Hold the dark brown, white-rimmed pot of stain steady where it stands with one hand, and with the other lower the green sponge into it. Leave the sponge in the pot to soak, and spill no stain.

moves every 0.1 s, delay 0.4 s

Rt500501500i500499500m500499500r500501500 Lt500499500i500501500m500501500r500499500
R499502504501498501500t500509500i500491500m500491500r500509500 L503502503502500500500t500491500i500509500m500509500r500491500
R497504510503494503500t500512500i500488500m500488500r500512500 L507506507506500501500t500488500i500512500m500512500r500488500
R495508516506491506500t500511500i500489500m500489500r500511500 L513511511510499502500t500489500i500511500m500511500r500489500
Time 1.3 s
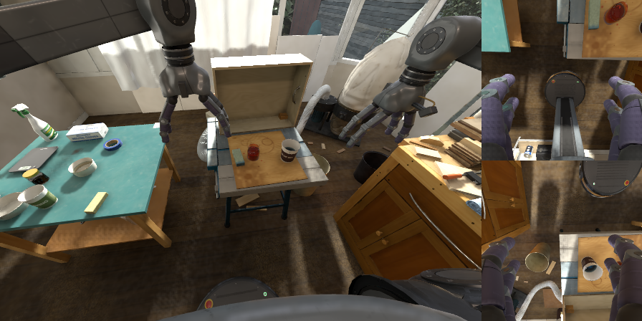C546 R615588361500600500401500485151t522413676i522587676m478587676r478413676e648537261 L474574349500600500599500515151t522588676i522412676m478412676r478588676e390525287

R495512521508488508500t500508499i500490499m500490499r500510499 L517514514513499503500t500492500i500511500m500511500r500489500
R495515524508487508500t500505500i500489500m500489500r500511500 L520518515514499503500t500495500i500511500m500511500r500489500
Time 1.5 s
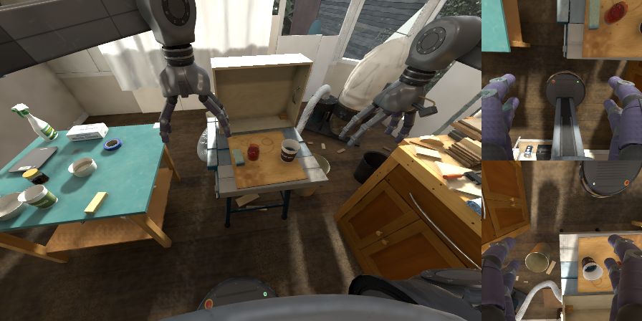C546 R615588361500600500401500485151t522413676i522586676m478586676r478414676e648537261 L474574350500600500599500515151t522587676i522413676m478413676r478587676e390525287

R495517525508487508500t500505500i500490500m500490500r500510500 L520520516514499502500t500495500i500511500m500511500r500489500
R495519526509486508500t500506500i500495500m500495500r500505500 L519523516515499502500t500494500i500511500m500511500r500489500
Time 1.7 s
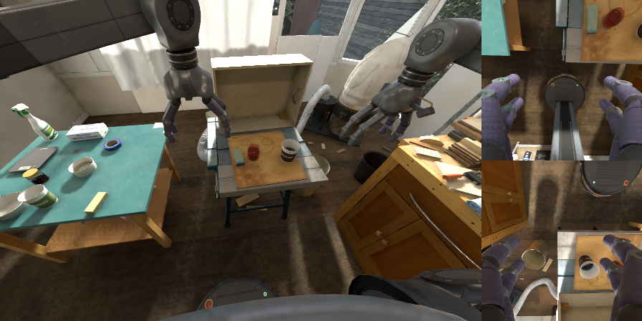C546 R614589364497600503402497479135t522423676i522577676m478577676r478423676e649538262 L476576352499600506599500515135t522577676i522423676m478423676r478577676e390525288

R495519526509486509500t500508500i500497500m500497500r500503500 L519525514515499503500t500493500i500511500m500511500r500489500
R496520524509487509500t500500501i500493500m500493500r500507500 L519526513515499503500t500492500i500511500m500511500r500489500
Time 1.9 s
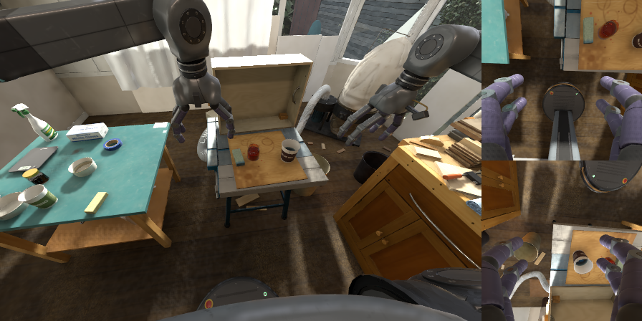C546 R613592369490599508405493470124t522428676i522571676m478571676r478429676e649542263 L480579355496599516599501516125t522572676i522429676m478429676r478571676e392524289

R497522524509487508500t500509501i500479500m500479500r500521500 L519527513515499502500t500492500i500511500m500511500r500489500
R497523524509487508500t500501500i500499500m500499500r500501500 L519528513515500502500t500491500i500512500m500512500r500488500e519497511
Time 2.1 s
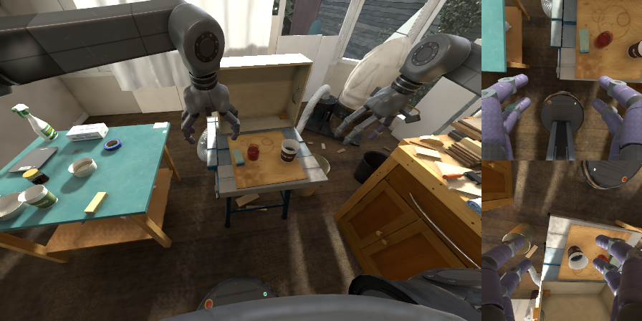C546 R611597375483598512409489460115t522430676i522565676m478565676r478435676e649548265 L484584359494596526598501517115t522569676i522436676m478436676r478565676e394524291

R496525524509487508500t500502499i500506500m500506500r500494500 L518530513515499503500t500491500i500512500m500512500r500488500
R497525523509487508500 L517531513515499503500t500491500i500505500m500505500r500495500
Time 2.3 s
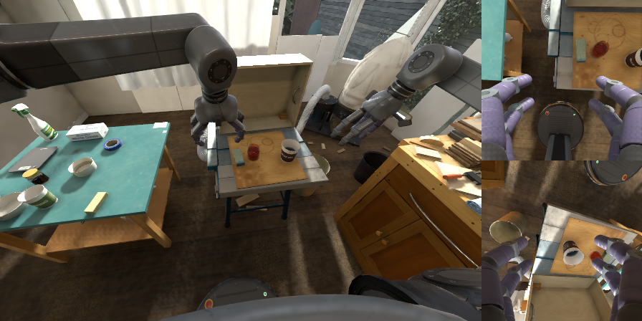C546 R610601380474595516415485449109t522435676i522564676m478564676r478436676e650554267 L488590363491593536598502518103t522565676i522442676m478442676r478558676e397524293

R497525522508487508500 L516533512515499503500t500491500i500505500m500505500r500495500
R497526520508487508500 L515533511515499503500t500489500i500504500m500504500r500496500
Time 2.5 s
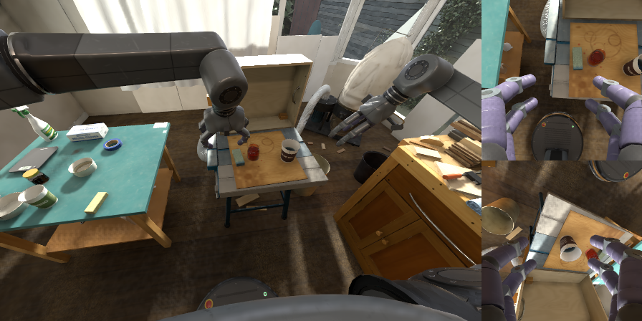C546 R609604384469593518420484442102t522435677i522557676m478557676r478443676e649560269 L491594365490589544598501519095t522561676i522447676m478447676r478553676e400524296

R496527519509487508500 L514533511514499503500t500498499i500505499m500505499r500495499
R496527518509487508500 L513534511514499503500t500490498i500518496m500518496r500482496
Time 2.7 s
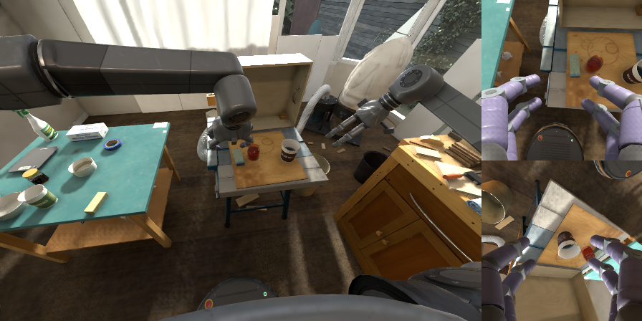C546 R608609389461590520427483433101t522438676i522557676m478557676r478443676e647567272 L495600369488584553598502520082t522555676i522454676m478454676r478546676e405523298

R495526517509487508500 L512535511515499502500t500498500i500503500m500503500r500497500
R494526516509487508500 L510535512515499502500t500489499i500511498m500511498r500489498
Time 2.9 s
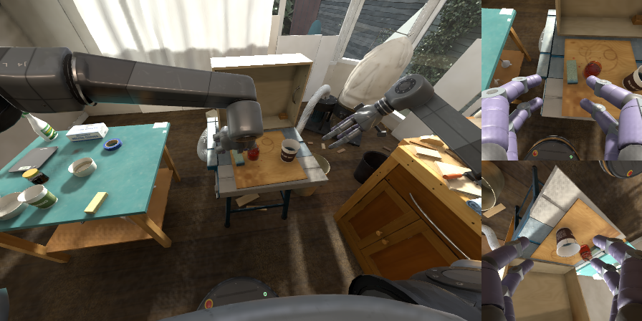C546 R607616395451584521438483423106t522437676i522562676m478562676r478438676e645575276 L499609373485576564598502521071t522548676i522457676m478457676r478543676e411524302

R494526515508487508500 L508534512515499503500t500500501i500491502m500491502r500509502
R493525513508486508500 L507534511515499503500
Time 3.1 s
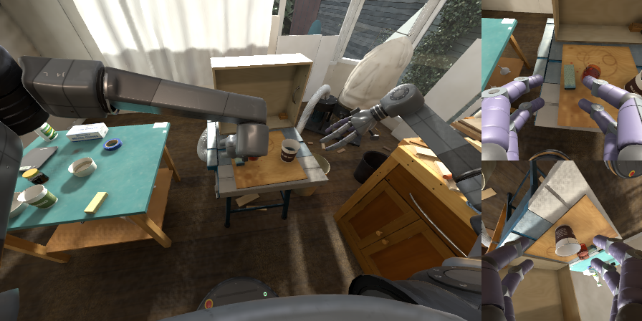C546 R606622399443580521447484416106t522437676i522562676m478562676r478438676e641582279 L502616375482568571597502522065t522545676i522461676m478461676r478539676e418526306

R492525511509487508500 L505534511515499503500
R491523509508488507500 L503531511514499503500
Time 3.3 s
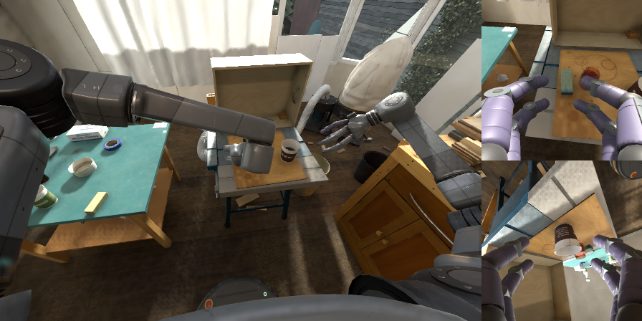C546 R604628403436574520457487411106t522437676i522562676m478562676r478438676e637587284 L505623378481560578597501523053t522540675i522468675m478468675r478532675e425529309

R491520507507489506500 L501527509512500503500
R491516505505492504500 L499522507508500502500
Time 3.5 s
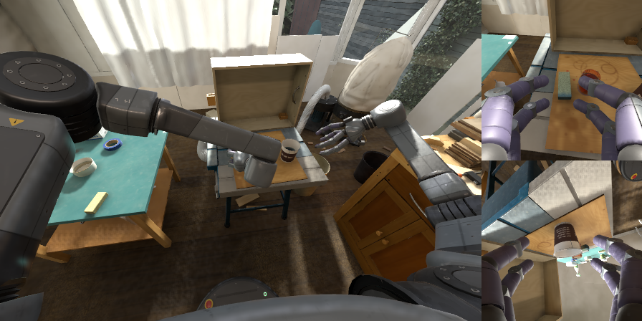C546 R603633406429569517468490406106t522437676i522562676m478562676r478438676e632592289 L506630381479551584597501524052t522538676i522466675m478466675r478534675e432534313

R491514502503495502500 L498517506504500500500
R493509501502498501500 L499510504502500500500
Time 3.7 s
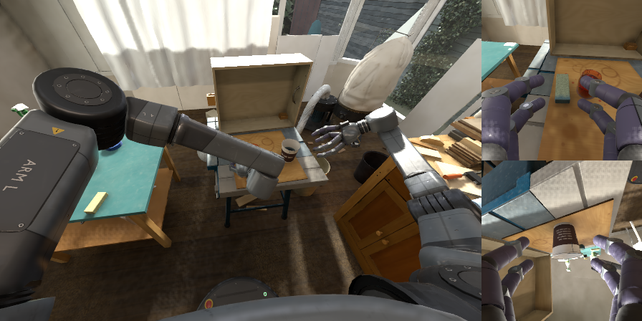C546 R601637407425564514476493403106t522437676i522562676m478562676r478438676e627594295 L507635383478543587597500525059t522539676i522461676m478461676r478539676e440540315

R497504500 L499504501
hold
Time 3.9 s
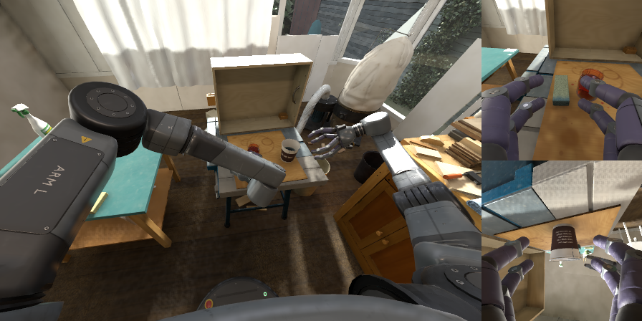C546 R599643409420559510486498401106t522437676i522562676m478562676r478438676e621595300 L508642386477533591597501525060t522540676i522460676m478460676r478540676e445545316

hold
hold
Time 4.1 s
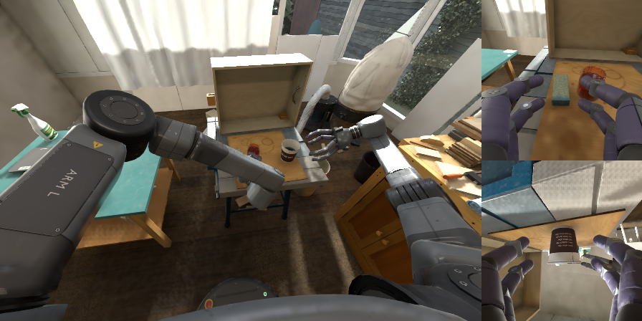C546 R597645409419557509489500401106t522437676i522562676m478562676r478438676e618595303 L508646387476531592597500525060t522540676i522460676m478460676r478540676e448549317

hold
R486504500 L497507507
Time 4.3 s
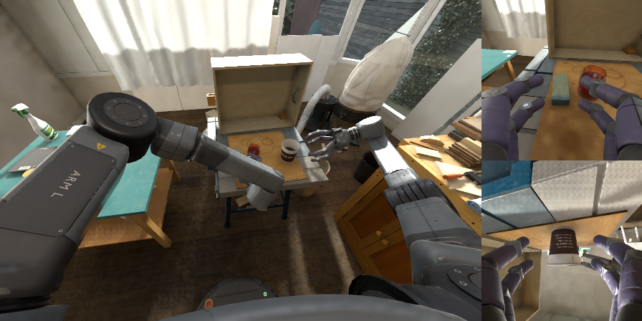C546 R597646410418557509489500401106t522437676i522562676m478562676r478438676e618596304 L508646387476531592597500525060t522540676i522460676m478460676r478540676e449550317

R471508501 L495513514
R462511502 L494517517
R461511503 L494518518500499500500
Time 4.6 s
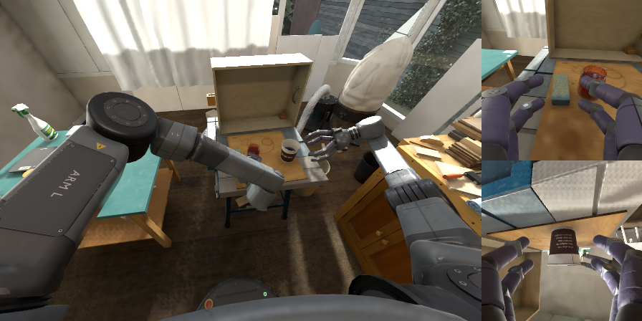C546 R597646410419557509489500401106t522437676i522562676m478562676r478438676e618596304 L508646387476531592597500525060t522540676i522460676m478460676r478540676e448550317

R464511503 L495517517
R471510503500500500500 L496513514
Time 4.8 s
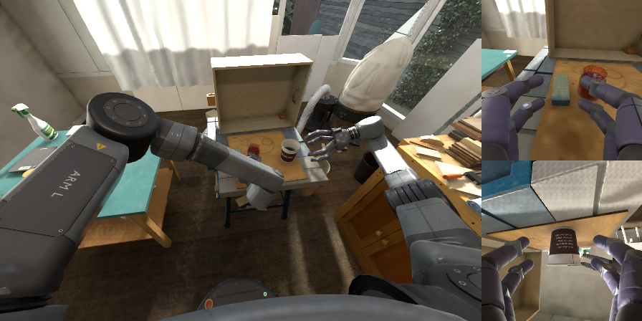C546 R596646410419557509489500401106t522437676i522562676m478562676r478438676e618597303 L508646388476531592597500525060t522540676i522460676m478460676r478540676e449551317

R479507502 L498509510
R486505501 L498507507
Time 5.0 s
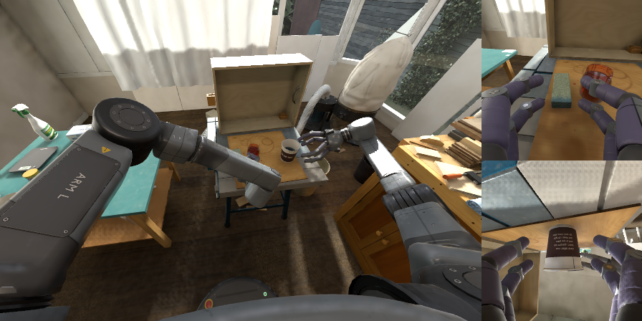C546 R586649410419557509489500401106t522437676i522562676m478562676r478438676e617600301 L506651392476531592597500525060t522540676i522460676m478460676r478540676e449554317

R493502500
hold
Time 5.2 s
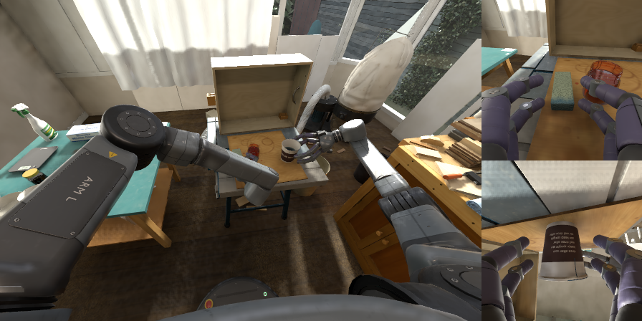C546 R579651411419558509489500401106t522437676i522562676m478562676r478438676e616602300 L505655396475531592597500526060t522540676i522460676m478460676r478540676e450557317

R500499500
hold
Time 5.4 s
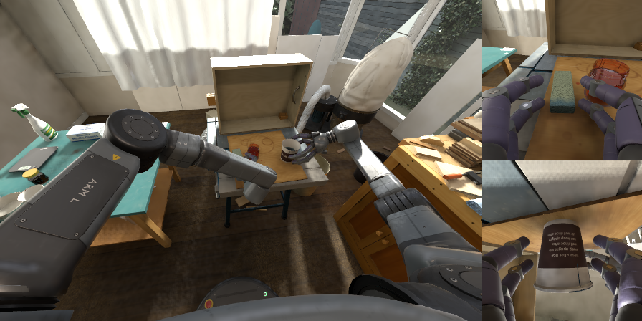C546 R573653411419558509489500401106t522437676i522562676m478562676r478438676e614604301 L504657399475531592597500526060t522540676i522460676m478460676r478540676e450559317

L500500500m500510500r500490500
hold
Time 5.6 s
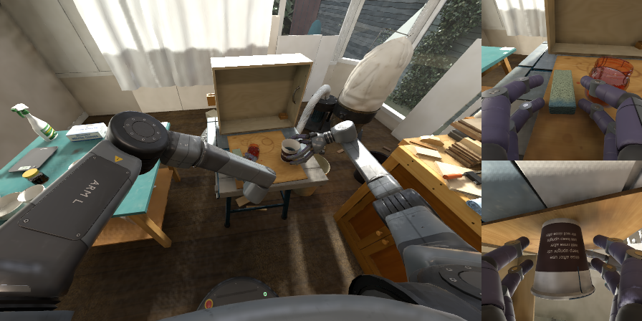C546 R572654411419558509489500401106t522437676i522562676m478562676r478438676e614604301 L504658400475531592597500526060t522540676i522460676m478460676r478540676e451560317

Lm500510500r500490500
Lm500506500r500494500
hold
